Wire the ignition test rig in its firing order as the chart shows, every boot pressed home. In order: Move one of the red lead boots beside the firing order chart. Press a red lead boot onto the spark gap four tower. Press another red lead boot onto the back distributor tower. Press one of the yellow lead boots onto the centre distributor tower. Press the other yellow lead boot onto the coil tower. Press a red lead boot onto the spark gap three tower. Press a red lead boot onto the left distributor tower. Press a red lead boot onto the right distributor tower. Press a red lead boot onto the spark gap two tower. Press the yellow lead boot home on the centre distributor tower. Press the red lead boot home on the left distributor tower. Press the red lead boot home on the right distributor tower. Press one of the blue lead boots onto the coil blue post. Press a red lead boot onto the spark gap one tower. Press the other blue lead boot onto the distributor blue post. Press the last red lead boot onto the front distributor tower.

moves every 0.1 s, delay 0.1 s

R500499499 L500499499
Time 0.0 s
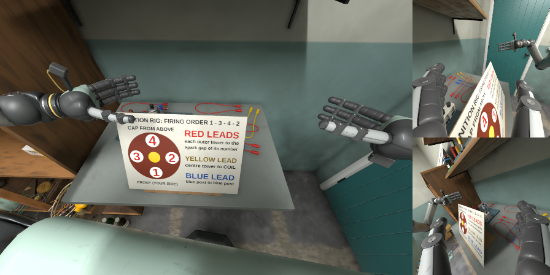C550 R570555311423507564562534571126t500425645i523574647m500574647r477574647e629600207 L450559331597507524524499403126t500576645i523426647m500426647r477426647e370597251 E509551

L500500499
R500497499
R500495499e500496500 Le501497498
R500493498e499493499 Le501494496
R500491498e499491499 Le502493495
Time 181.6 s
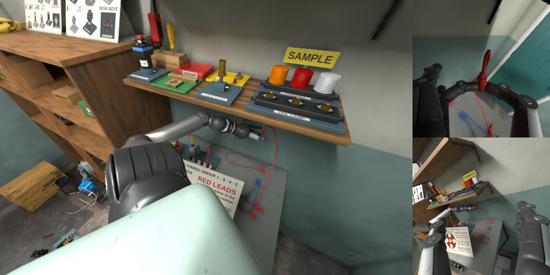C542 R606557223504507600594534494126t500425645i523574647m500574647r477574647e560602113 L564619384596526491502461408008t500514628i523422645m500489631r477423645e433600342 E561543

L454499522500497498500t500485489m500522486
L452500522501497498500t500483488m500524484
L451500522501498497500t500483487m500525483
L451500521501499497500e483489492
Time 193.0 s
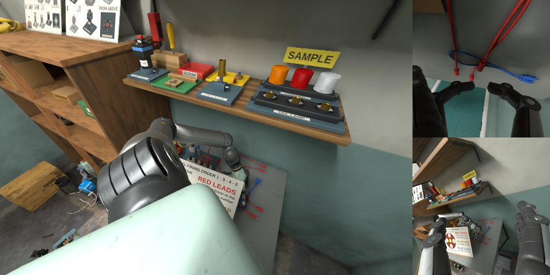C542 R606557223504507600594534494126t500425645i523574647m500574647r477574647e559602113 L555687346538586467554509584021t500520629i523398629m500481631r477398629e462594359 E561543

L501512494509510502500
L500507496505506501500
L500503498503503501500
hold
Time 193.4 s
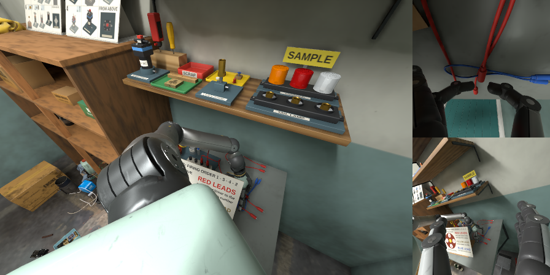C542 R606557223504507600594534494126t500425645i523574647m500574647r477574647e559602113 L555692344531591472565501576021t500520629i523398629m500481631r477398629e465596358 E561543

hold
hold
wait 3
L500500500
hold
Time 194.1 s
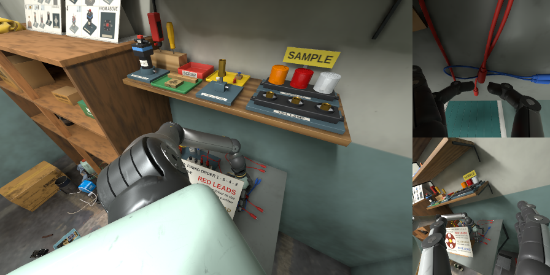C542 R606557223504507600594534494126t500425645i523574647m500574647r477574647e559602113 L556692345531591473565500576021t500520629i523398629m500481631r477398629e466596358 E561543

L499499500
hold
L499500499499500500500
L501504498496502502500
L502508497494503503500
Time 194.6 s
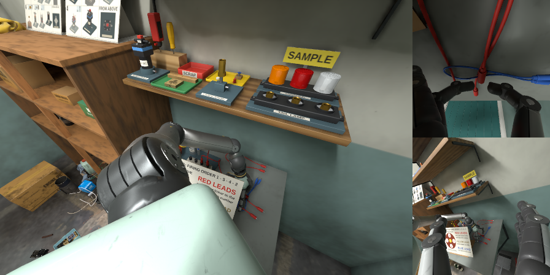C542 R606557223504507600594534494126t500425645i523574647m500574647r477574647e560602113 L556693345530591470566503575021t500520629i523398629m500481631r477398629e468597358 E561543

L502510497495503503500
L501510498497502502500
L500508498
L499506499
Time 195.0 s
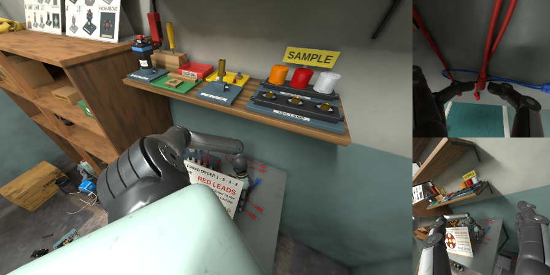C542 R606557223504507600594534494126t500425645i523574647m500574647r477574647e559602113 L556697343526590465568509573021t500520629i523398629m500481631r477398629e472600357 E561543

L499503499
hold
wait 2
L499500500t500497500m500504500
Lt500495500m500505500
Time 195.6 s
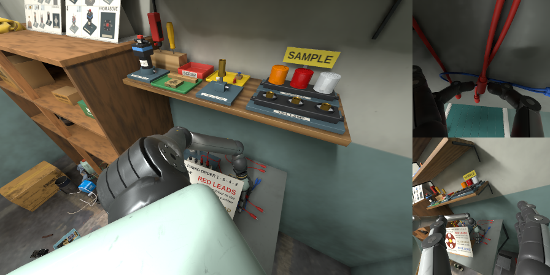C542 R606557223504507600594534494126t500425645i523574647m500574647r477574647e559602113 L557698343526590465568509573020t500520629i523398629m500482631r477398629e473600357 E561543

Lm500505500
Lt500496500m500505500
Lt500502500m500502500
L499500500t500495496i500501501m500511494r500501501
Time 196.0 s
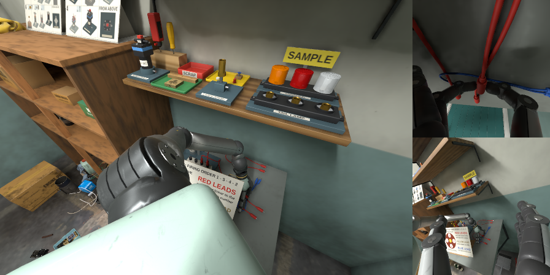C542 R606557223504507600594534494126t500425645i523574647m500574647r477574647e559602113 L557699343526590465568509573012t500516629i523398629m500486631r477398629e473600356 E561543

Lt500488492i500504503m500520486r500504503
Lt500483489i500507506m500526481r500507506
L499497499i500507505r500507505
L499494499i500506505r500506505
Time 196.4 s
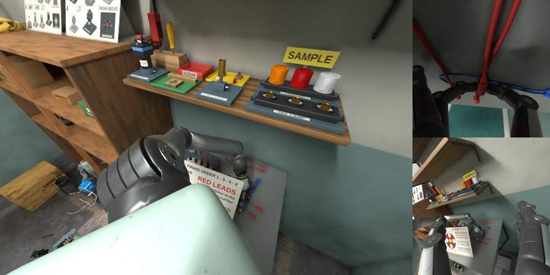C542 R606557223504507600594534494126t500425645i523574647m500574647r477574647e559602113 L557699343526590465568509573008t500515627i523402633m500489629r477402633e473600357 E561543

L499490500i500506505m500524484r500506505
L499487501i500507504r500507504
L499485500i500505504r500506504
L499485500i500505503m500524483r500505503
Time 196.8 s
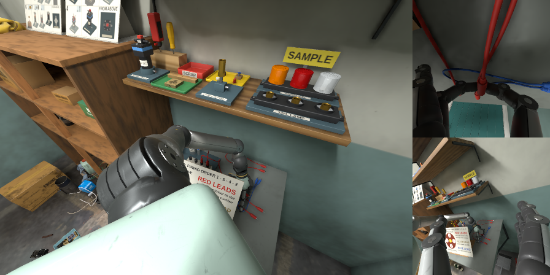C542 R606557223504507600594534494126t500425645i523574647m500574647r477574647e559602113 L556694344526590465568509573008t500514627i523411639m500489629r477410639e471598358 E561543

L499490500i500506503r500507504
Li500504502r500505503
L499499499i500504502r500504502
Li500504502r500503501
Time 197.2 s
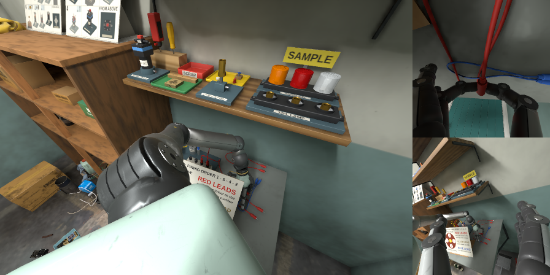C542 R606557223504507600594534494126t500425645i523574647m500574647r477574647e559602113 L556691344526590465568509573008t500514627i523417643m500489629r477418643e471597358 E561543

hold
Lt500485491i500504502r500503501
L498496501498497499500i500503501r500504501
L497491504496493498500
L496485507493487497500
L495480510490482495500
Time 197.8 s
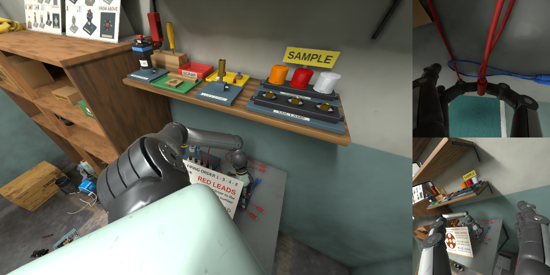C542 R606557223504507600594534494126t500425645i523574647m500574647r477574647e559602113 L556689345530588463563511577008t500514627i523422645m500489629r477423645e466595359 E561543

L494476512488479494500
L493475513487477494500
L494476513486477495500
L494476514486477495500
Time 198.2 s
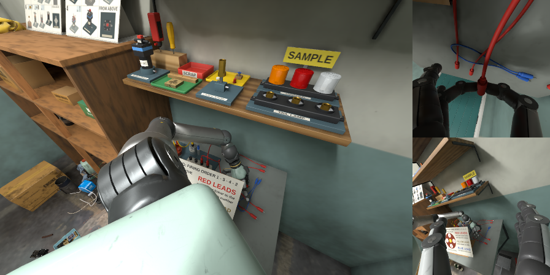C542 R606557223504507600594534494126t500425645i523574647m500574647r477574647e560602113 L554679350549578461536522590008t500514627i523422645m500489629r477423645e453588359 E561543

L495476515485477495500
L495476515484477495500
L494477516483478495500
L494477518482480495500
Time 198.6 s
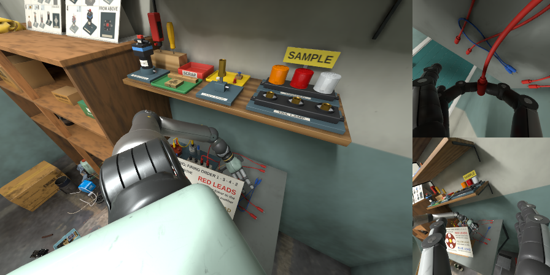C542 R606557223504507600594534494126t500425645i523574647m500574647r477574647e560602113 L553668357567566464507542590008t500514627i523422645m500489629r477423645e442580359 E561543

L494478520480481496500
L494479520480481496500
L494480521479482496500
L494481521479484497500
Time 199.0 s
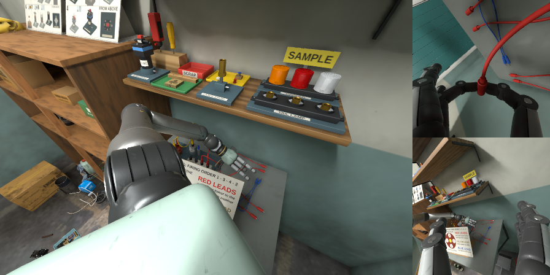C542 R606557223504507600594534494126t500425645i523574647m500574647r477574647e560602113 L551659366580551468486567573008t500514627i523422645m500489629r477423645e437574358 E561543

L493481522478485497500
L492482521478486497500
L490482519477487497500
L490482519476487496500
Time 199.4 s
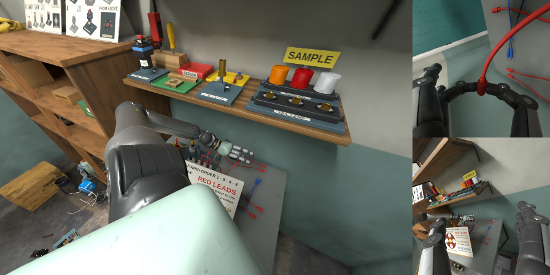C542 R606557223504507600594534494126t500425645i523574647m500574647r477574647e560602113 L548651375588538472476587543008t500514627i523422645m500489629r477423645e434574356 E561543

L488482518476487496500
L486481519476488496500
L482480519475488496500
L479481520475488495500
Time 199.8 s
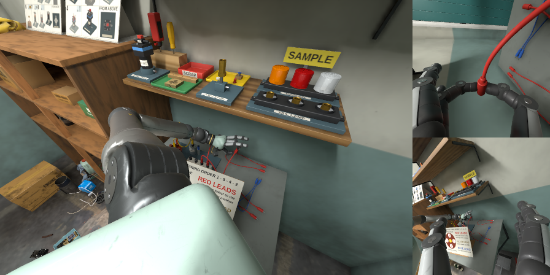C542 R606557223504507600594534494126t500425645i523574647m500574647r477574647e560602113 L543642384594524477477597505008t500514627i523422645m500489629r477423645e427578351 E561543

L476482520476487495500
L473482521476487495500
L469482521476486495500
L467483521477486495500
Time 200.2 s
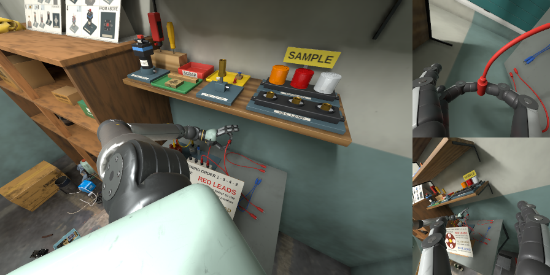C542 R606557223504507600594534494126t500425645i523574647m500574647r477574647e560602113 L532634394599511490486593465008t500514627i523422645m500489629r477423645e419585340 E561543

L464484520478485495500
L463485519478484494500
L462486518478483494500e482511467
L462487516480483494500
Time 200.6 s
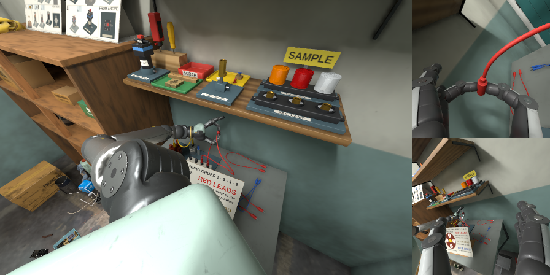C542 R606557224504507600594534494126t500425645i523574647m500574647r477574647e560602113 L517628403599503511505576435008t500514627i523422645m500489629r477423645e411591327 E561543

L460489515480483494500
L459491514481483493500
L457493515481482493500
L457494514481482492500
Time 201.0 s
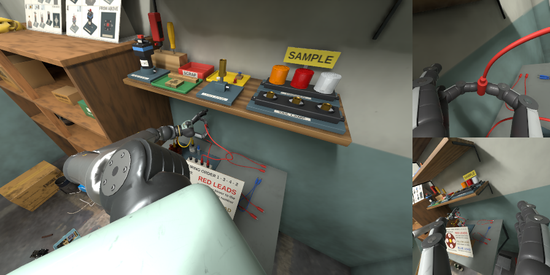C542 R606557224504507600594534494126t500425645i523574647m500574647r477574647e560602113 L499624411594501535530552420008t500514627i523422645m500489629r477423645e406595312 E561543

L454496514482482491500
L453500513484483490500
L453504513486485490500
L453508513487486490500
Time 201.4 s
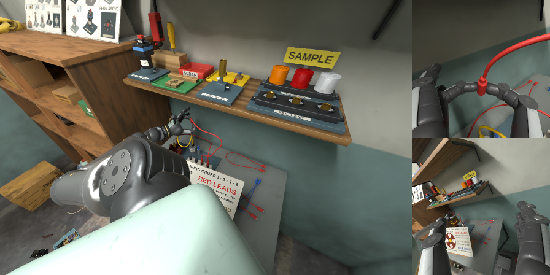C542 R606557224504507600594534494126t500425645i523574647m500574647r477574647e560602114 L479623418582501558556525421008t500514627i523422645m500489629r477423645e406601300 E561543

L454514512488488491500e502507489
L455521511489490492500e502504494
L459526508490492495500
L463532505491495499500
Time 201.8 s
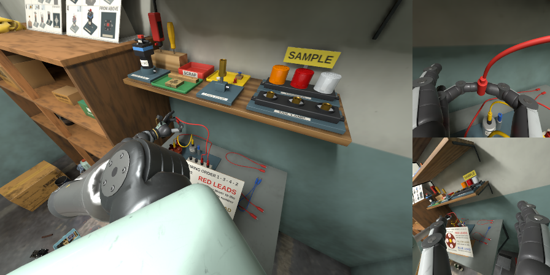C542 R606557224504507600594534494126t500425645i523574647m500574647r477574647e560602114 L459631423571503570570503429008t500514627i523422645m500489629r477423645e407603297 E561543

L469536503492498502500
L476536501493500505500
L486523500495500504500
hold
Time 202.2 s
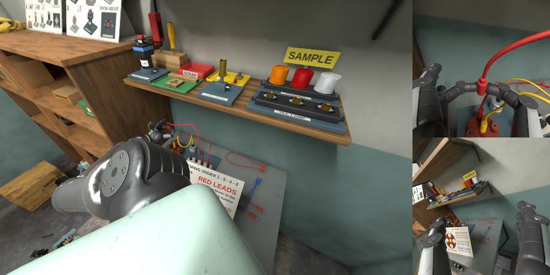C542 R606557224504507600594534494126t500425645i523574647m500574647r477574647e560602113 L446646425569513571572498431008t500514627i523422645m500489629r477423645e407601301 E561543

hold
L501499499
hold
hold
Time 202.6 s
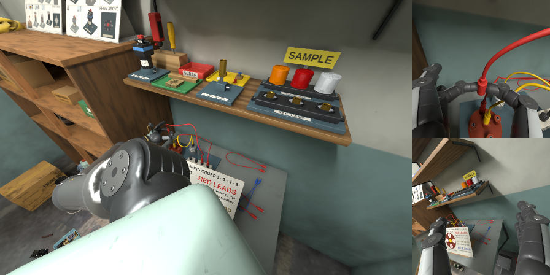C542 R606557224504507600594534494126t500425645i523574647m500574647r477574647e560602114 L446647425569514571572497431008t500514627i523422645m500489629r477423645e407601302 E561543

hold
hold
hold
hold
